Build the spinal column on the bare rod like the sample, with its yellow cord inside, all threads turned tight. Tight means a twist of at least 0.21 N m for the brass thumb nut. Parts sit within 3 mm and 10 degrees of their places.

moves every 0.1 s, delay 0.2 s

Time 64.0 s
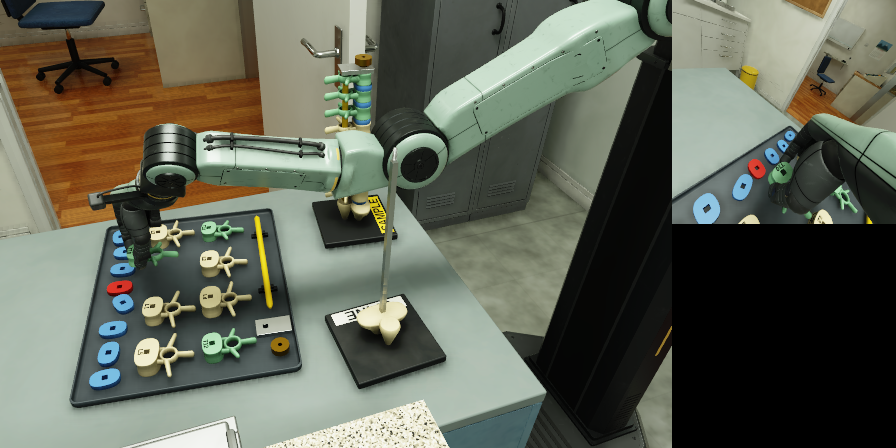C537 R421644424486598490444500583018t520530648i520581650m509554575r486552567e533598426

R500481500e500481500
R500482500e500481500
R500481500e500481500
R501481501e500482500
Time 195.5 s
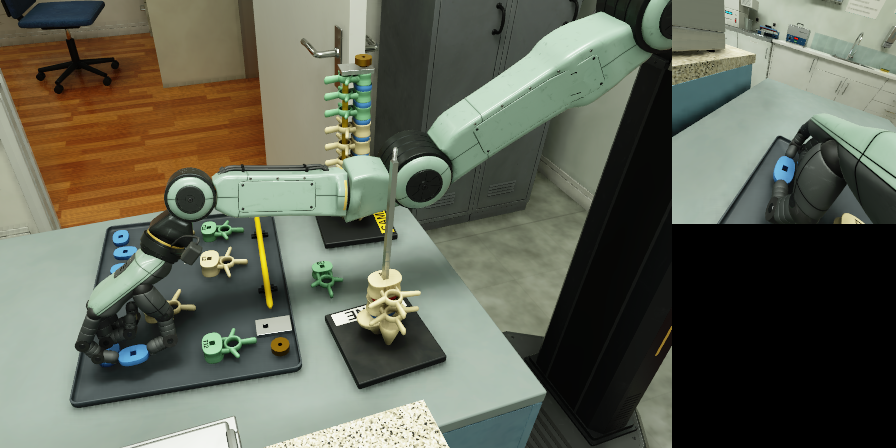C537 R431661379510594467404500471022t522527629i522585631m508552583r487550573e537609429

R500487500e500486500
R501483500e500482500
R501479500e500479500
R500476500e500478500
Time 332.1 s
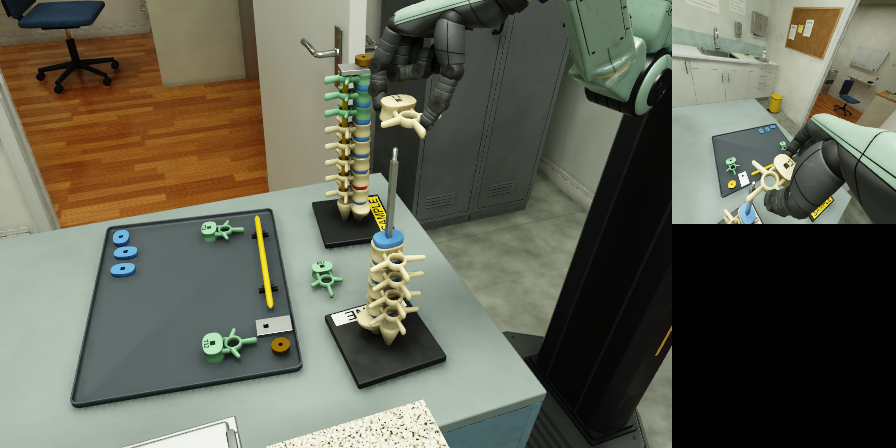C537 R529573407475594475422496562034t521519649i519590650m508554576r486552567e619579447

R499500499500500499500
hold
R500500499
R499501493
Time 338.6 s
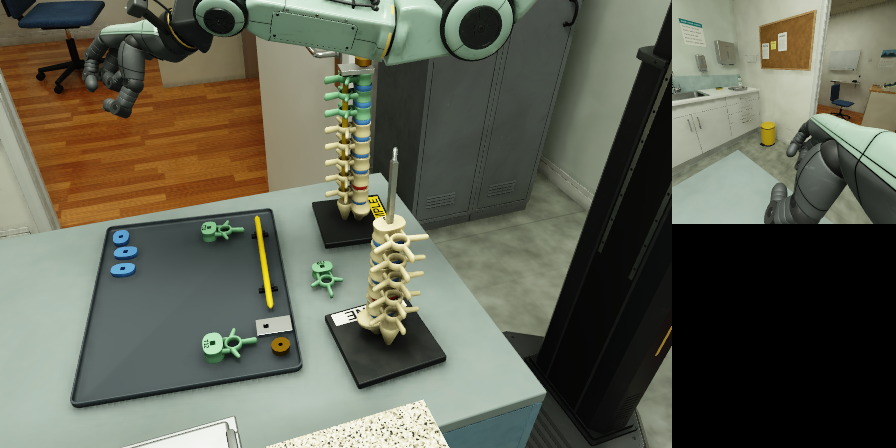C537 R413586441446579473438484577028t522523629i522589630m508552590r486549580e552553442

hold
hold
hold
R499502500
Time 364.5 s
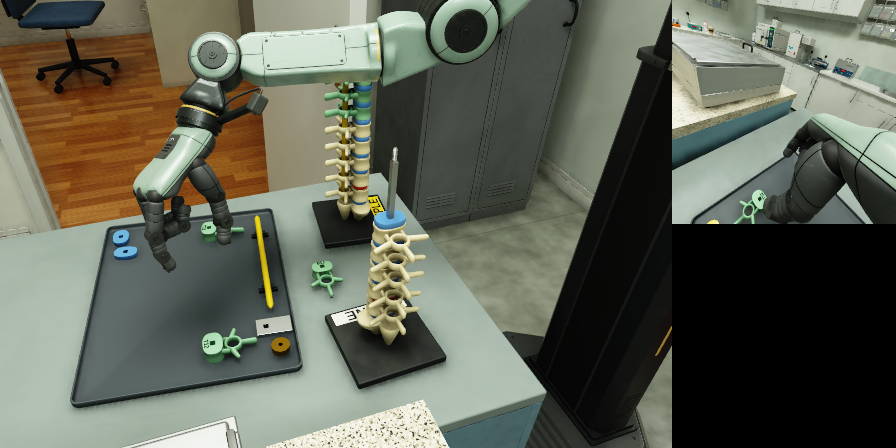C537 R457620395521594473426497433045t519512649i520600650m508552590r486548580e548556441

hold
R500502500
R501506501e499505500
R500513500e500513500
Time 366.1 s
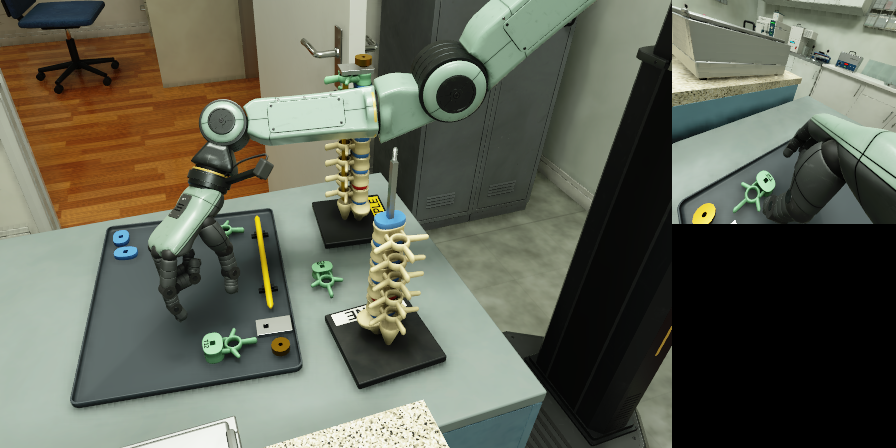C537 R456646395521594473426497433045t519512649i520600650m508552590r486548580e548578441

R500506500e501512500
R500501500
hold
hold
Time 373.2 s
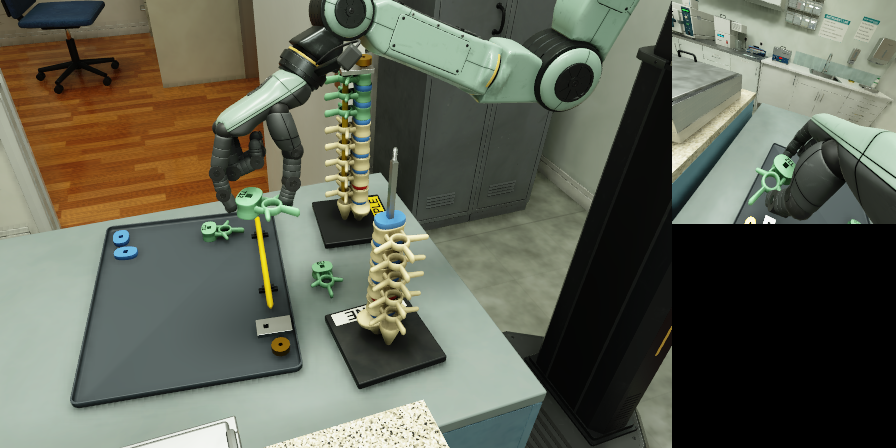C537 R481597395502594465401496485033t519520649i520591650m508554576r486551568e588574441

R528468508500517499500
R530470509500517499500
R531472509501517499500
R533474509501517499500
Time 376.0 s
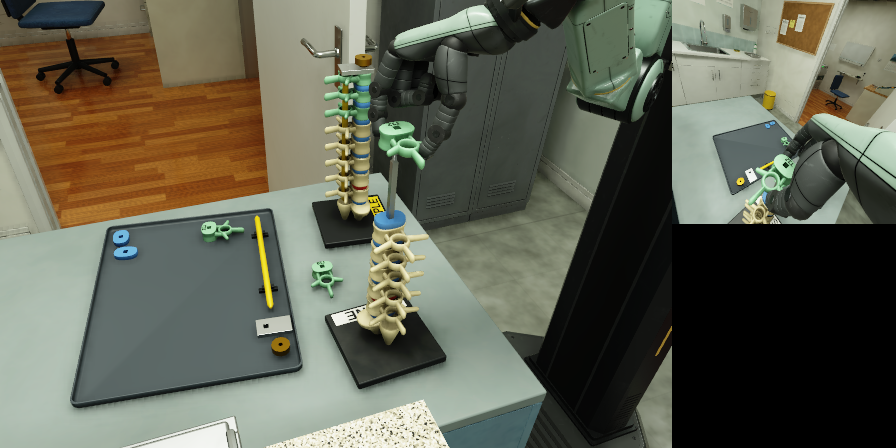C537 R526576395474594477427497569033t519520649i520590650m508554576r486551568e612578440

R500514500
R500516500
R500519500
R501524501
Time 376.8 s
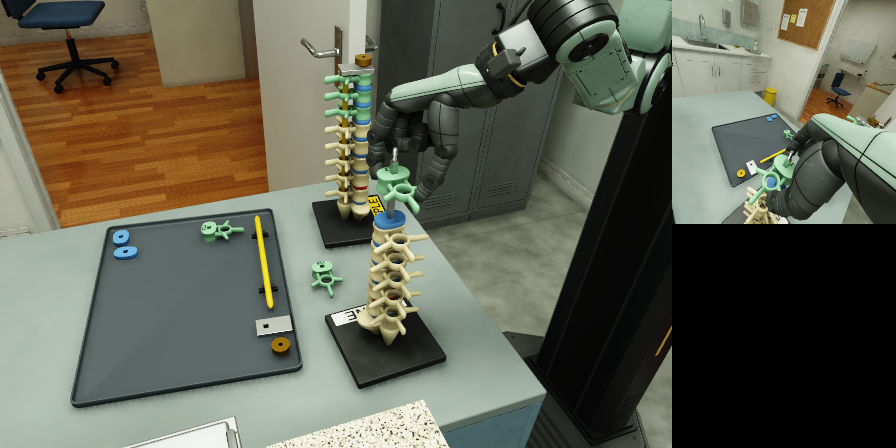C537 R526594395474594477427497568033t519520649i519590650m508554576r486551568e618579447

R500515500
R500509500
R500504500
hold
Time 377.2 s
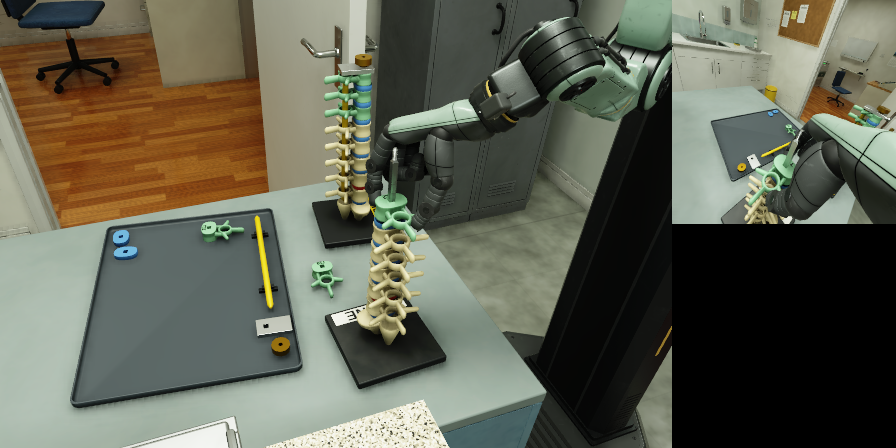C537 R526603395474594477427497568033t519519649i519590650m508554576r486551568e622578450

Rt503517498
hold
Ri501485498
Rt501512499i501492500m500500501
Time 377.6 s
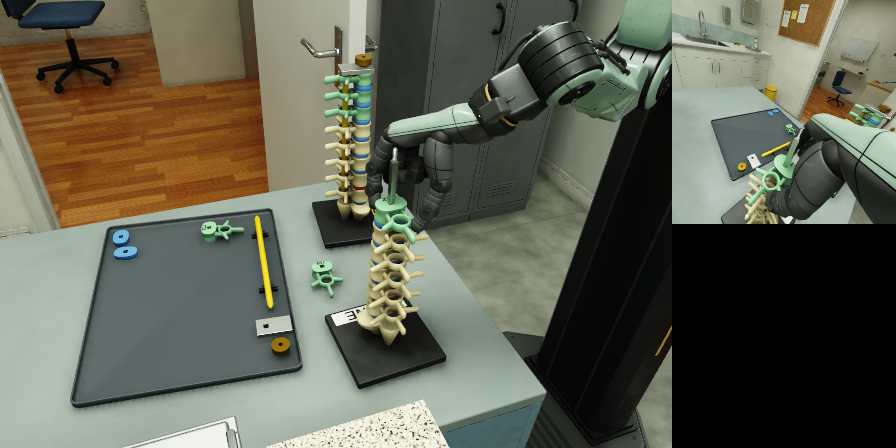C537 R526604395474594477427497568033t520520649i519590650m508554576r486551568e622578451

Rt500499502i500508502m500499504r500500501
Rt499482502i500520501m500499507r500498505
Rt500474500i500532498m500500507r500497508
Rt500476498m500500507r500499507
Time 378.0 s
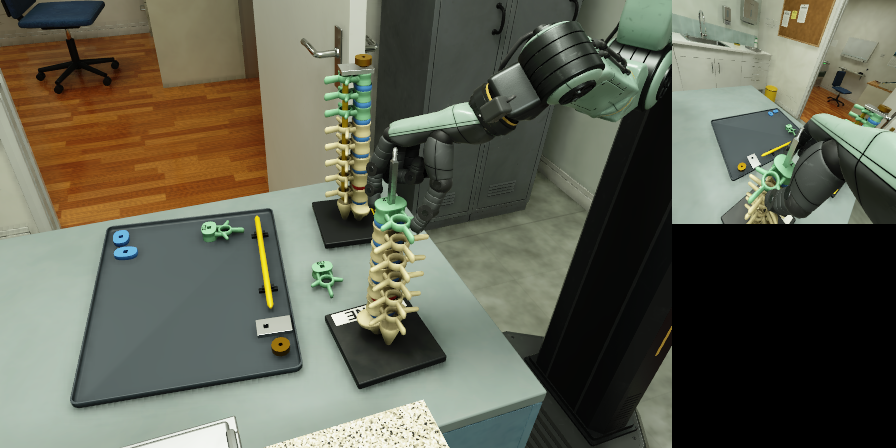C537 R527603395474594477427497568040t520516651i519599652m508553579r486551569e622578451

Rt500482497i501514497m500500507r500499507
Ri501504499m500499506r500500505
hold
hold
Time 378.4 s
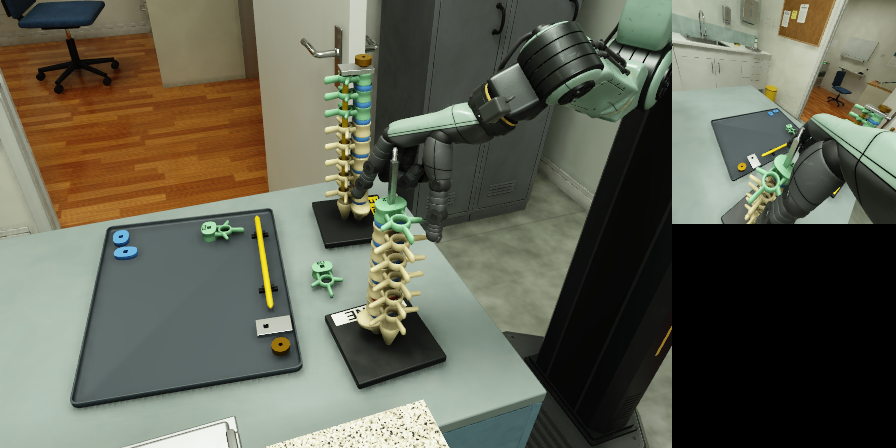C537 R526604395474594477427497568080t520489648i520624649m508553588r486549578e622578451

R504490504t500505501i500498501
R509480511t500509501i500494501
R510477522500500501500t500511501i500491502
R506478533t499511500i499490501
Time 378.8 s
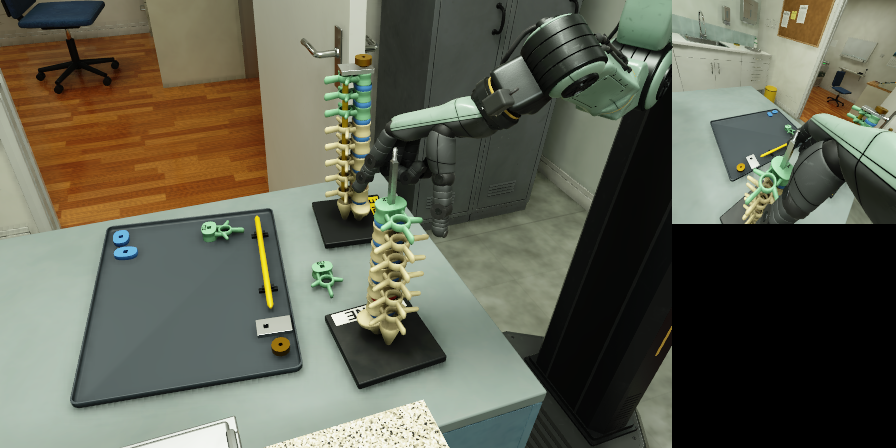C537 R528600396474594477427497568078t520490648i520623649m508552590r486549580e622578451

R490482538500501502500t499511500i499490500
R473487538t500511500i500490500
R463491534500501502500t500509498i500490500
R457493530501502503500t500510491i500490495
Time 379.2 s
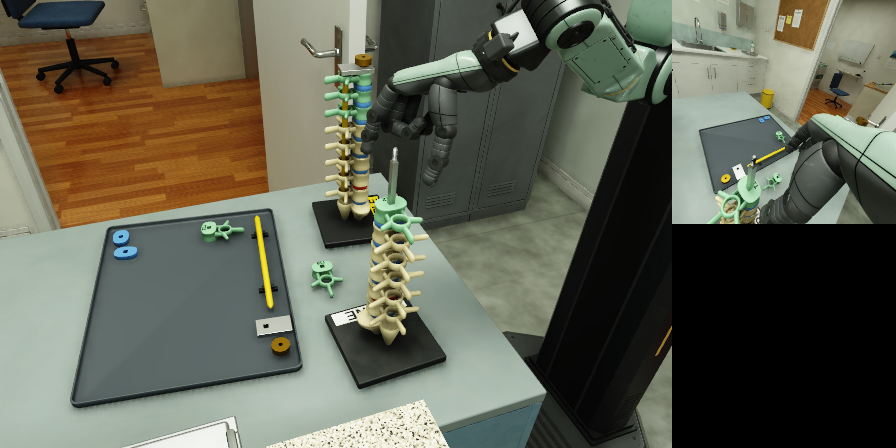C537 R524591413472593477428496569055t519506649i519609650m508552590r486549580e628578454

R456494527501502503500t501511484i500490490
R455493526500502503500t502510482i501491485
R453494524500502504500t502505490i502494489
R451495520501502504500t501503494i502496492
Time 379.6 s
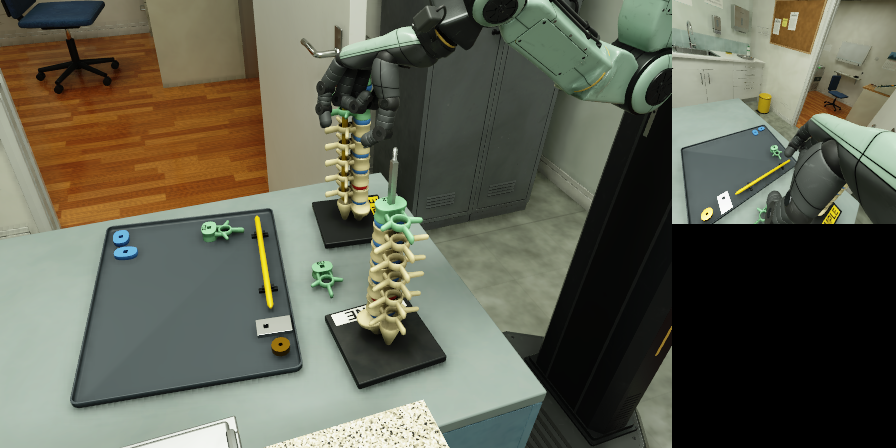C537 R508588424469592477429494570036t520519638i519596643m508552590r486549580e622579449

R450495518501502504500t500502498i500500501
R449496516500502504500t500504498i500498502m500500498r500500498
R449496514500502503500t500499500i500499498m500501500r500499500
R449496513500502503500t500500502i501497497m500500499r500500499
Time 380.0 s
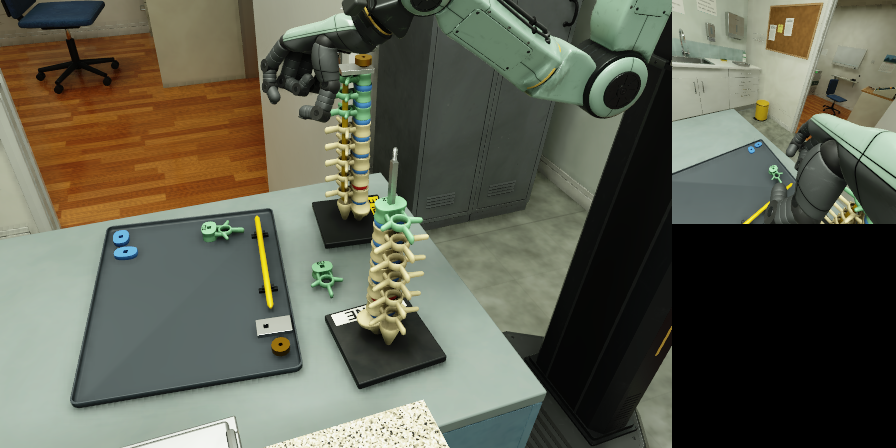C537 R486586434464591478431490572029t522523629i521592635m508552590r486549580e607578444

R448496512500503504500t500502501i501496497m500500497r500500497
R448497510500503504500t500505500i501495499
R448497509500502504500i500496499m500500496r500500496
R448496509500502504500i500498499m500500496r500500497
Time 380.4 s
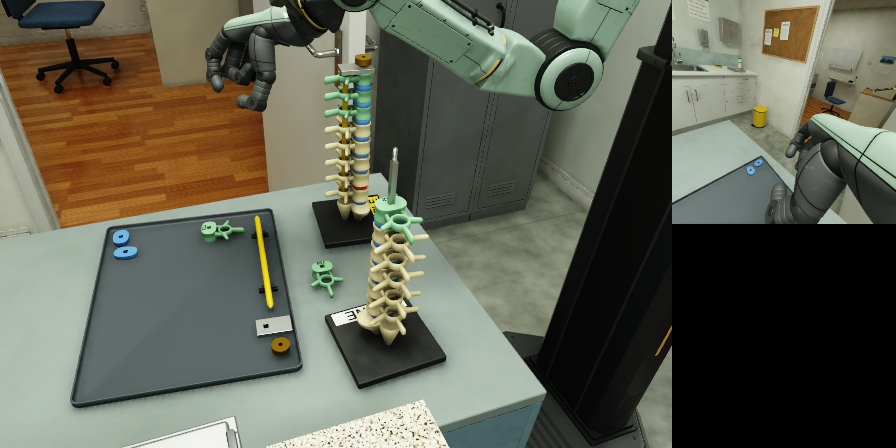C537 R463584439460589479434488574026t522525630i522588633m508552587r486549577e589574443

R449496510500502503500t501499499i500501498m500500504r500500504
R448497510500502503500t500495499i500505498
R448497510500502503500
R449496511500502503500
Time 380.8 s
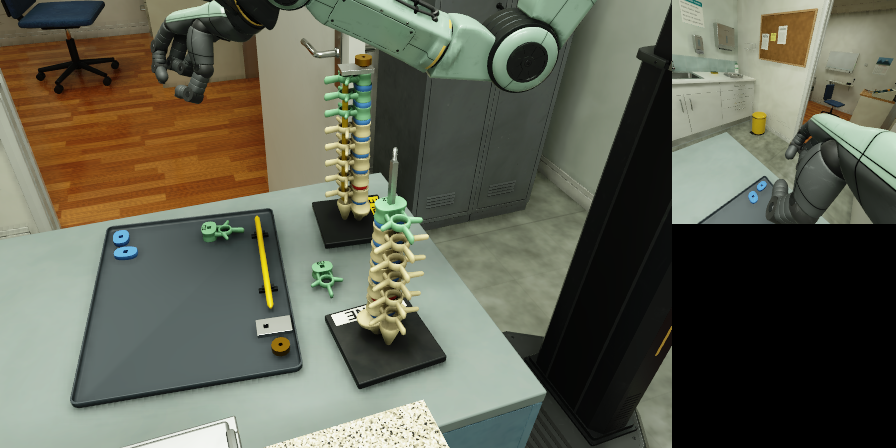C537 R440583444456587479436486575022t522528629i522585631m508552586r486548577e571567443

R452496512500501503500
R456496513
R466497511500501502500
R477497507
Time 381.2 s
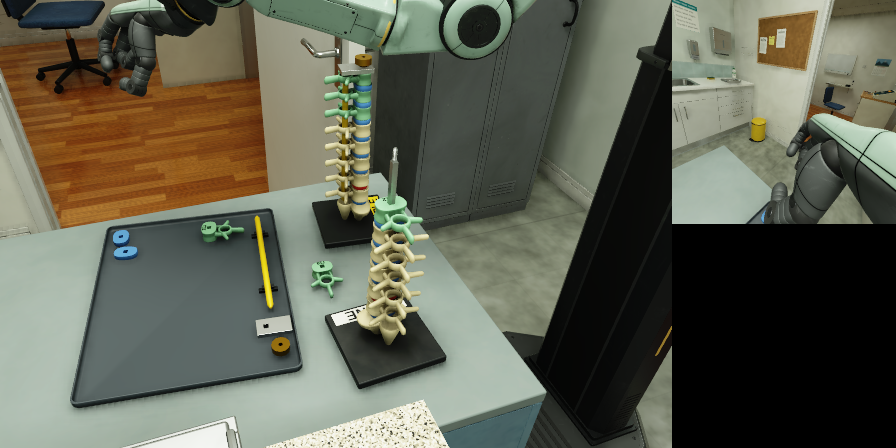C537 R418582450453586480438484577029t522523628i522590630m508552589r486549580e554555444

R489499503
hold
hold
hold
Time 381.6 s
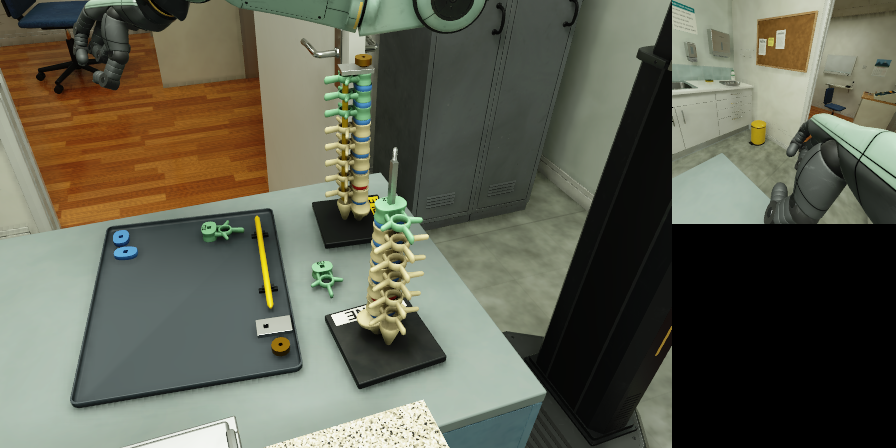C537 R409581453452585480439483577029t522523628i522590630m508552589r486549580e544546445

hold
R499502500
R500505499e500505500
R500509499e500511500
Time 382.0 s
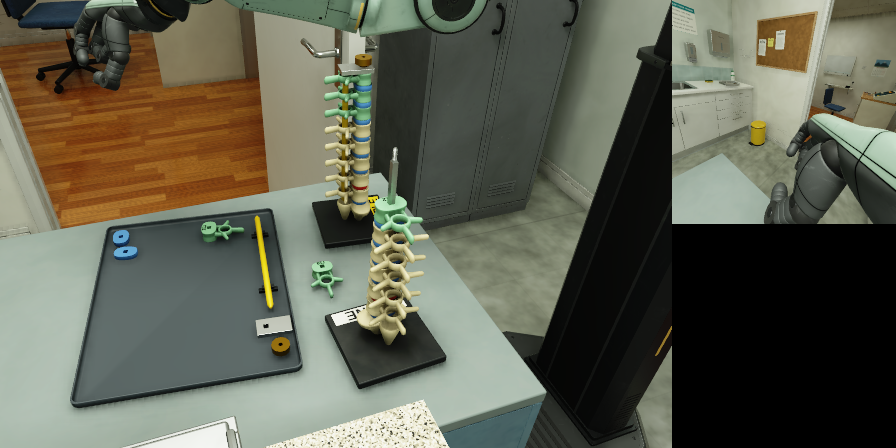C537 R409581453451585481439483577029t522523628i522590630m508552589r486549580e544546445

R500513500e500515500
R500516500e500517500
R500520500e500519500
R500523500e500520500
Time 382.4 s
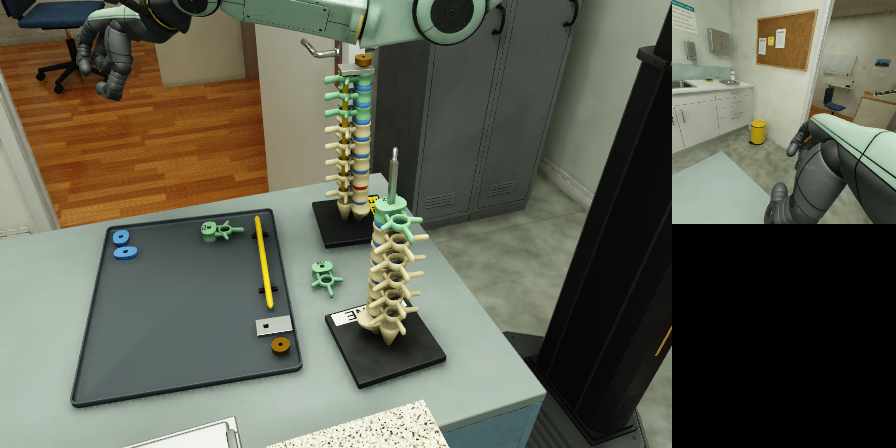C537 R409586453451585481439483577029t522523628i522590630m508552589r486549580e544550445

R500525500e500520500
R500523500e500520500
R500519500e500520500
R500519500e500520500
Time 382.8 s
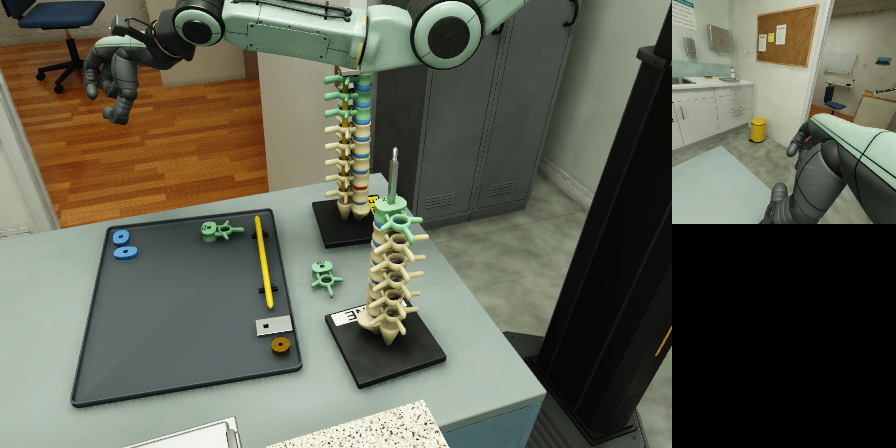C537 R409597453452585481439483577029t522523628i522590630m508552589r486549580e544559445

R500521500e500520500
R500519500e500520500
R500519500e500520500
R500520500e500520500
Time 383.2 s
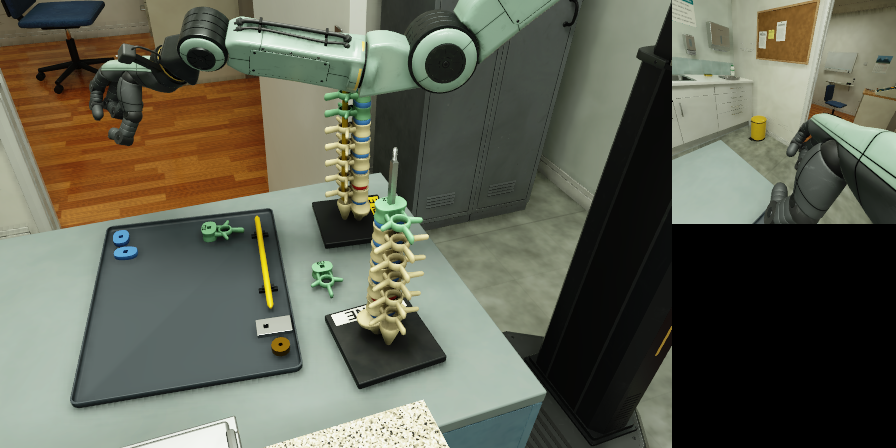C537 R409606453451585481439483577029t522523628i522590630m508552589r486549580e544570445

R501520500e500521500
R501520500e500521500
R500520500e500520500
R500519500e500520500
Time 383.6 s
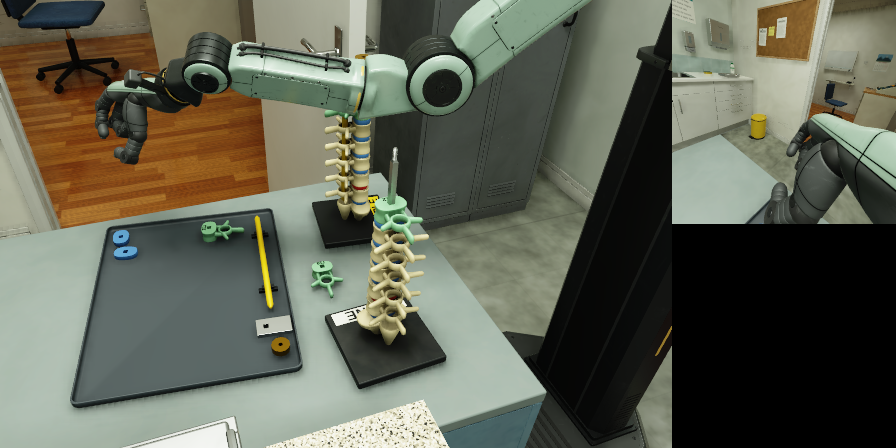C537 R409614453451585481439483577029t522523628i522590630m508552589r486549580e544577445

R500520500e500520500
R500520500e500520500
R500519500e500520500
R500520500e500520500
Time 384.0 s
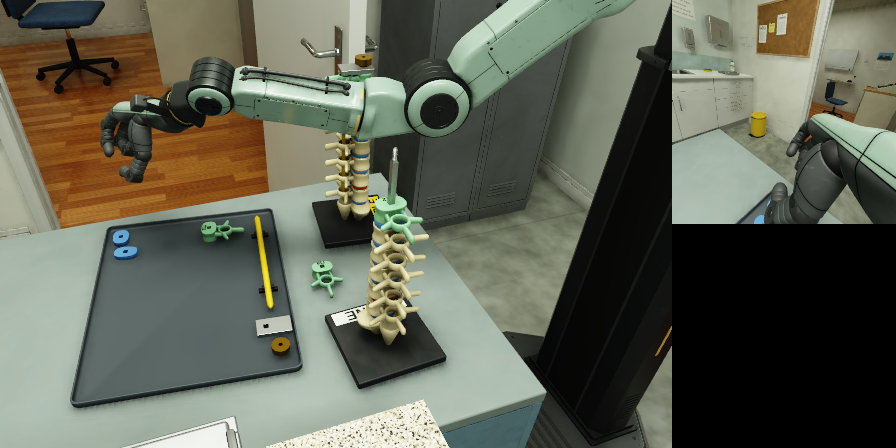C537 R409624453451585481439483577029t522523628i522590630m508552589r486549580e545586445

R500520500e500520500
R500520500e500520500
R500520500e500520500
R500520500e500520500
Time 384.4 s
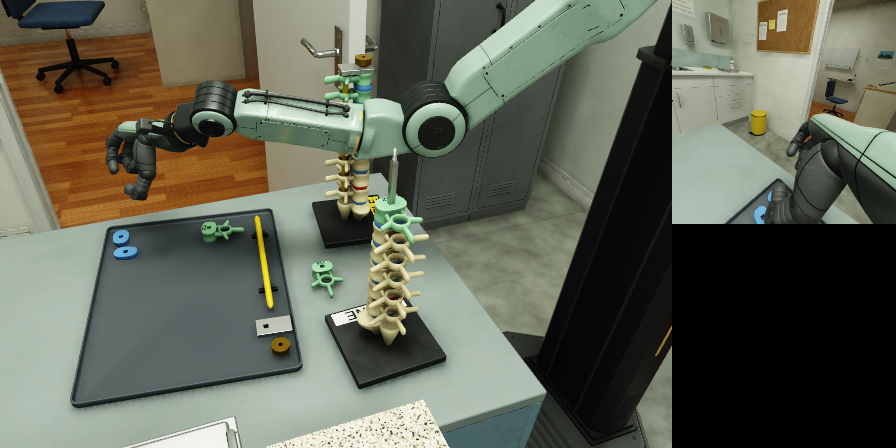C537 R409634453451585480439483577029t522523628i522590630m508552589r486549580e544598445

R500520500e500520500
R500519500e500520500
R500520500e500520500
R500520500e500520500
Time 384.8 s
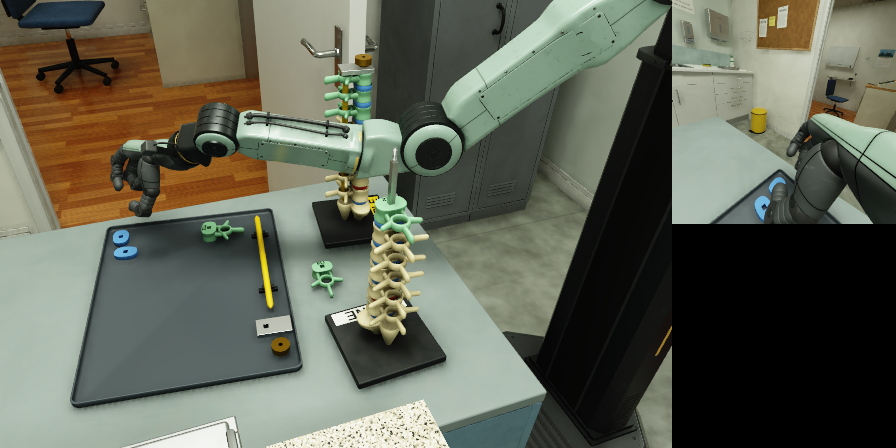C537 R409642453451585481439483577029t522523628i522590630m508552589r486549580e544604445

R500519500e500520500
R500519500e500520500
R500520499e500520500
R501520499e500520500
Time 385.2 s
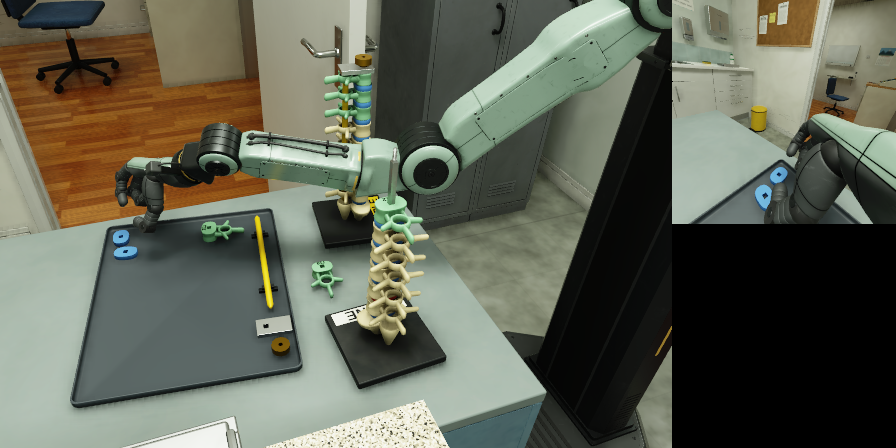C537 R409651453451585481439483577029t522523628i522590630m508552589r486549580e544614445

R501517500e500520500
R500513500e500519500
R500509500e499514500
R500505500e500506500
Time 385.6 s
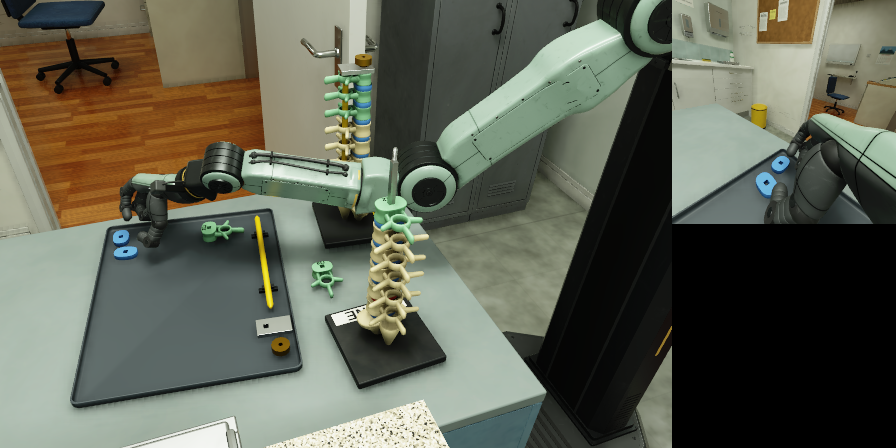C537 R409659453451585481439483577029t522523628i522590630m508552589r486549580e545623445

Re500501500
hold
hold
R489504502
R479508505
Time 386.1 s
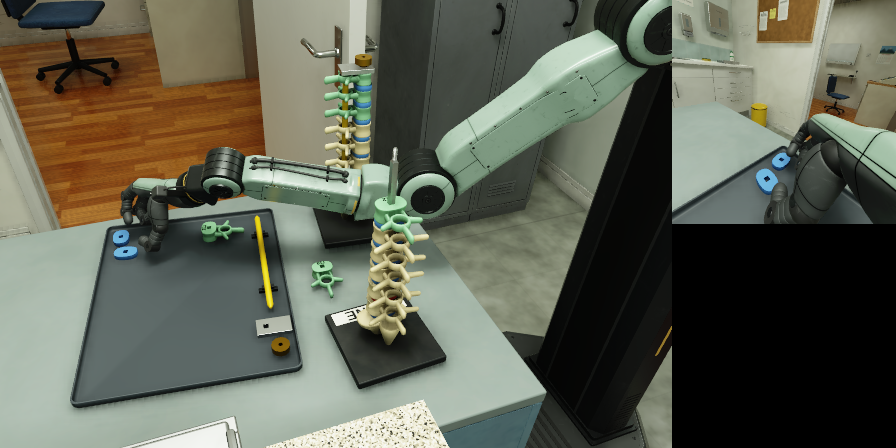C537 R409660453451585480439483577029t522523628i522590630m508552589r486549580e544626445

R477509505
R480510505
R487509503
R495509500
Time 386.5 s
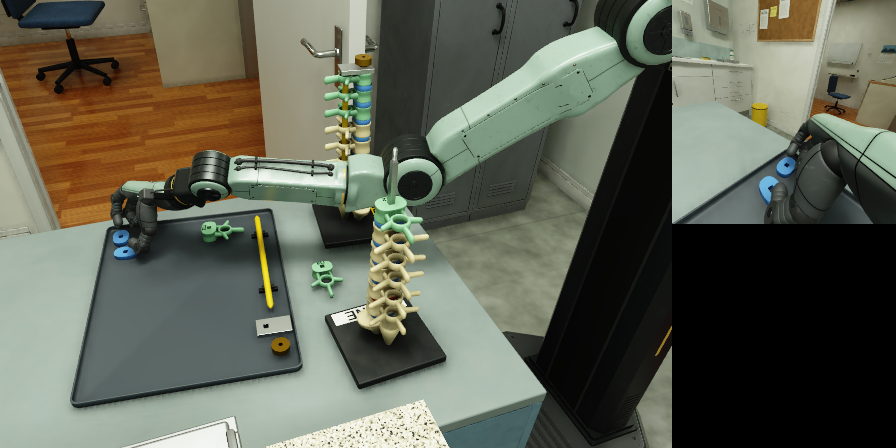C537 R402664454452585480439483577029t522523628i522590630m508552589r486549580e537618446

R502507494
R508505488
R511504483
R511504482t499498501
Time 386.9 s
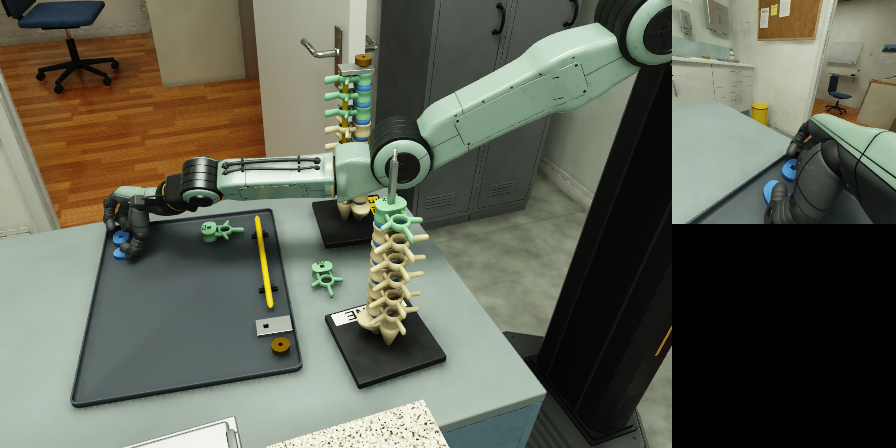C537 R400666453451585480439483577028t523524628i522590630m508552589r486549580e535614445

R511504481
R511504481
R512504481t498497501
R512504481
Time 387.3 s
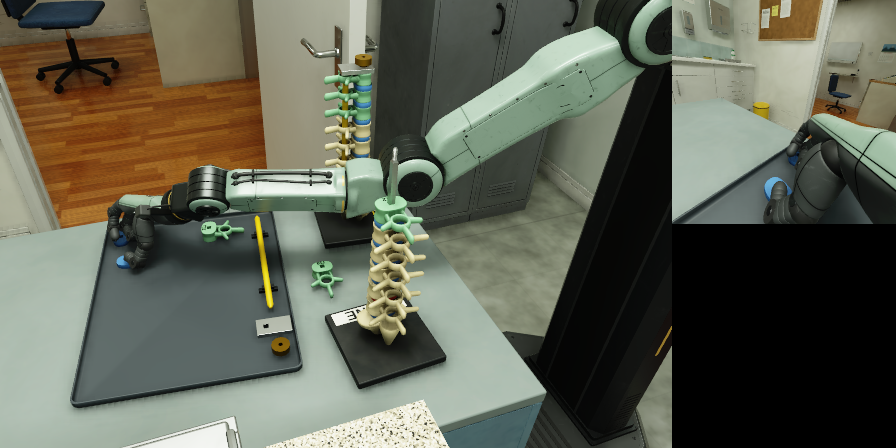C537 R404667447451585480439483577028t523524628i522590630m508552589r486549580e538619442

R511504481
R511504481
R512504481t498497501
R512504481
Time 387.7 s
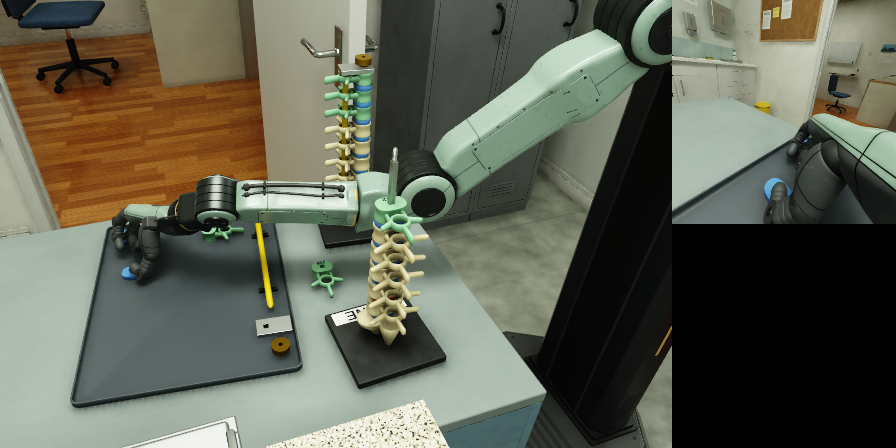C537 R408666439451585480439483577028t522523628i522590630m508552589r486549580e543624439

R511504481
R511505481t498497501
R511505480
R512505481
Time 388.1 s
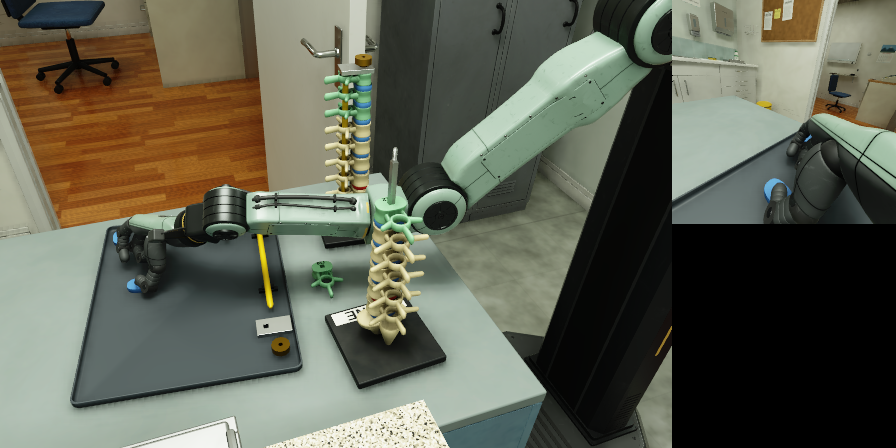C537 R414666430451585480439483577029t522523628i522590630m508552589r486549580e548629434

R512505481
R512505481
R512505481
R512505481t498497501
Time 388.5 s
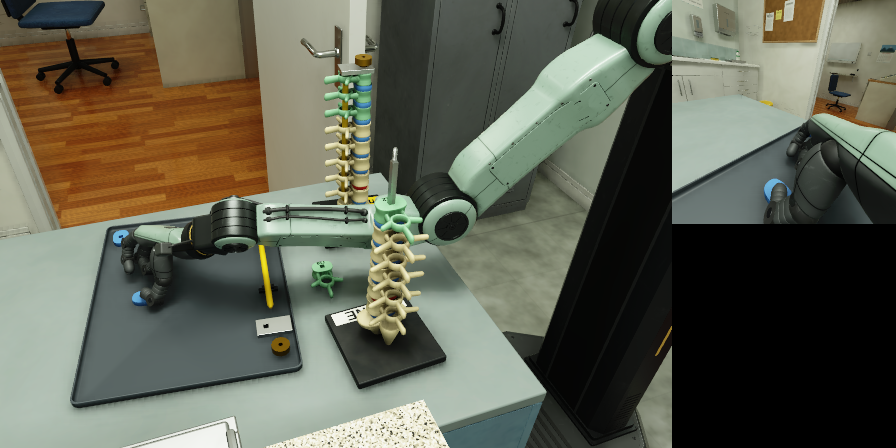C537 R418666423451585480439483577029t522523628i522590630m508552589r486549580e551631432

R509499485501499500500
R505490492501498499500t497497501
R502486498501495499500t499499501
R501490501501489498500t501502500
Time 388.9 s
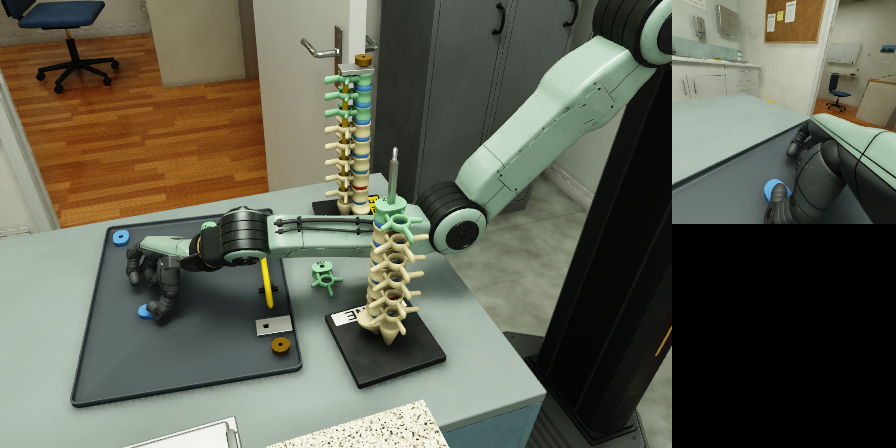C537 R422666415452585480438483577030t521521629i522590630m508552589r486549580e554633429

R501497502502486497500
R501499501501485497500t502502499
R501499501501485496500
R501499501501485496500
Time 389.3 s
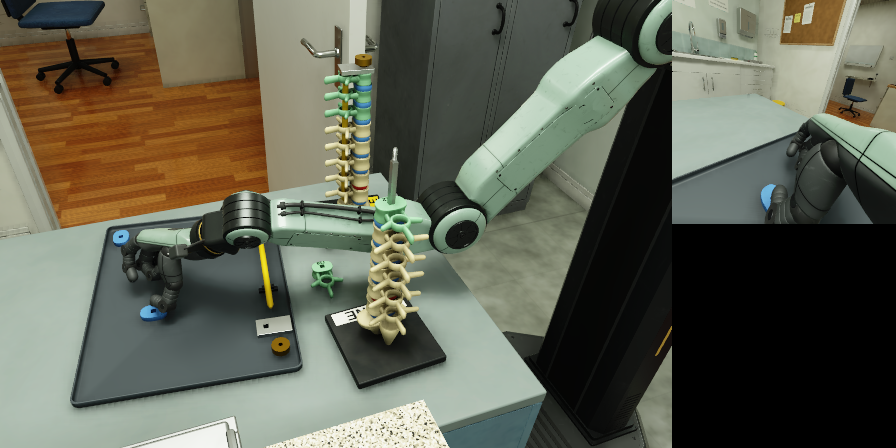C537 R423662415458587476428484567030t521522629i522590630m508552589r486549580e554634431

R501498501501486497500
R502498500501486497500
R501499500501485496500
R501499500501485496500
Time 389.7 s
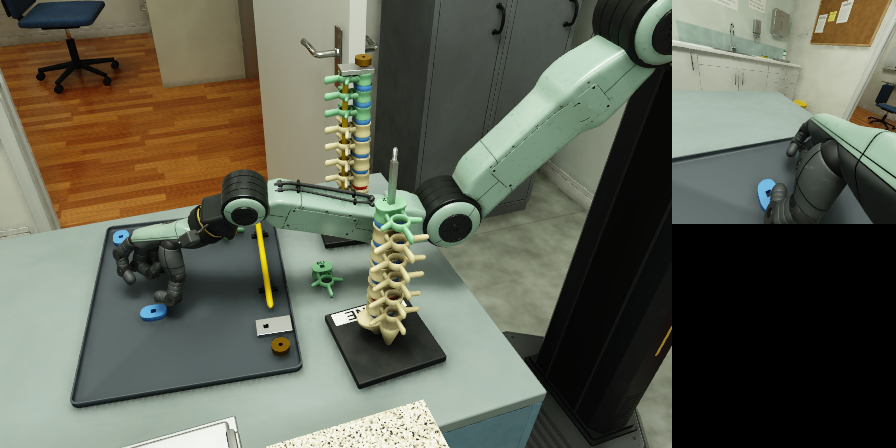C537 R424662415469590469413487548029t522523629i522590630m508552589r486549580e553634436

R501499501501486497500
R501499501501485497500
R501499501501485496500
R501499500501486496500
